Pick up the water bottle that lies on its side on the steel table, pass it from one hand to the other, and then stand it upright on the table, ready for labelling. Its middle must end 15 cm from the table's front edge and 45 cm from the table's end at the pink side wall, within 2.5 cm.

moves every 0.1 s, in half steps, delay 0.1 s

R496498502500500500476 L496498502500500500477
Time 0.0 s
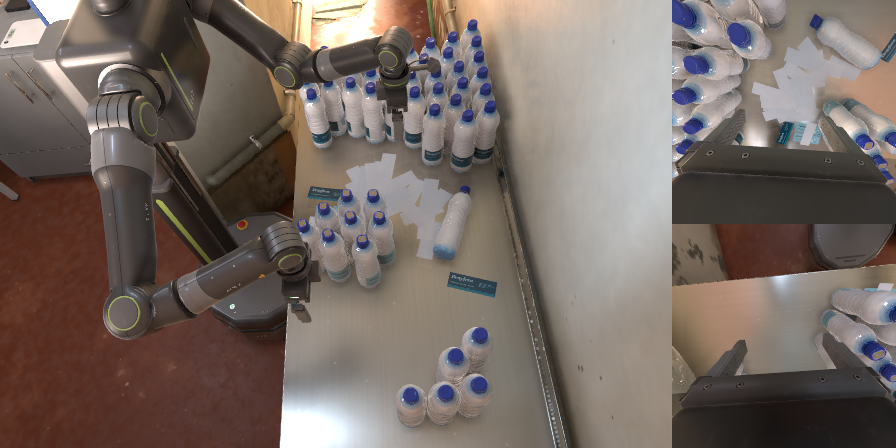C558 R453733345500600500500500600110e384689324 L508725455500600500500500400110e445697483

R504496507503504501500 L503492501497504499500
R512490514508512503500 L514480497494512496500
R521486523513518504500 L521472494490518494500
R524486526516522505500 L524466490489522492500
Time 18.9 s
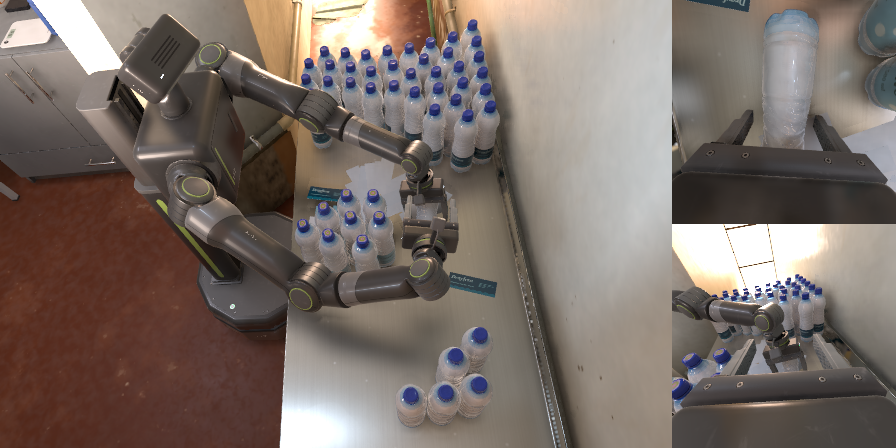C558 R523725394513523596599506485082e451744355 L525787418514596475403518515087e455725471

hold
hold
hold
L489498505
L488498506e500490496
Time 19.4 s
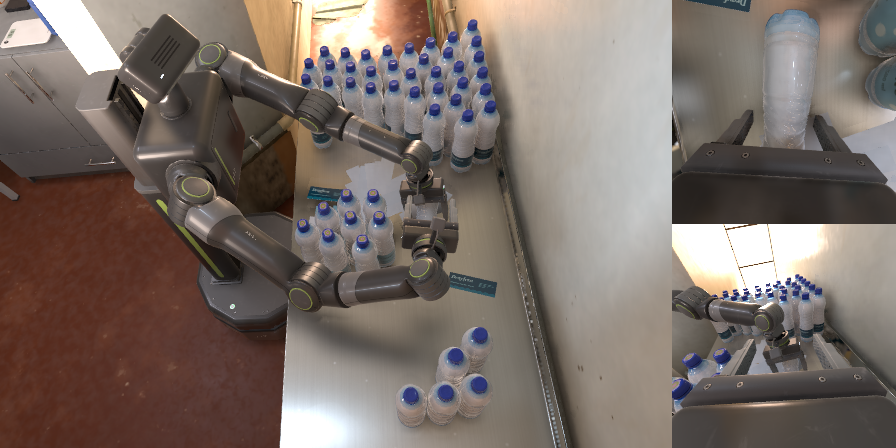C558 R523725394513523596599506485082e451744355 L525787418514596475403518515087e455725471

hold
hold
hold
R497498504500500500508 L492498506500500500460
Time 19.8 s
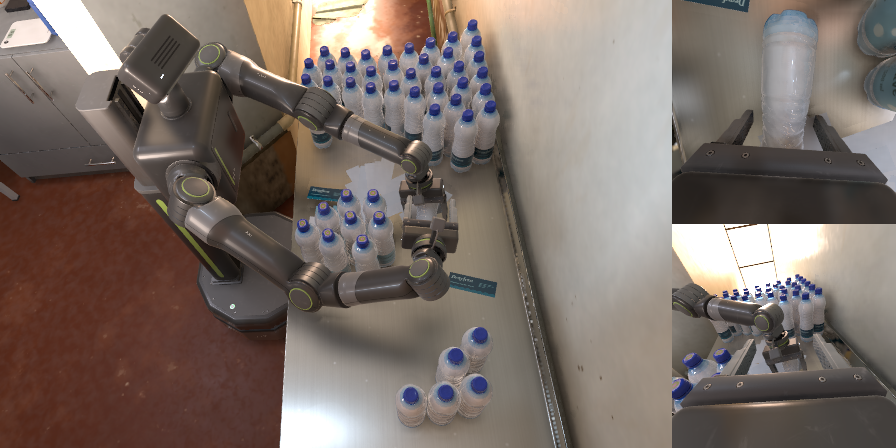C558 R523725394513523596599506485082e451745355 L525787418514596475403518515087e455722470

L490498507500500500460
L490498507500500500460
hold
hold
